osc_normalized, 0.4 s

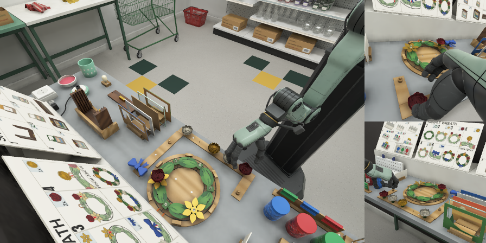R 545 57 81, 15 33 -93, 92 -40 1, 70, tips 19 12 148, 31 101 150, 8 101 150, -13 48 80. Camera 933 227 711, -34 -56 -76, -86 52 1

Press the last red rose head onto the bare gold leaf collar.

[-0.051, 0.021, -0.086, 0.000, 0.000, 0.000, -0.22, 0.000, 0.000, 0.000, 0.000, 0.000, 0.000, 0.000, 0.000, 0.000, 0.000, 0.000, 0.000]
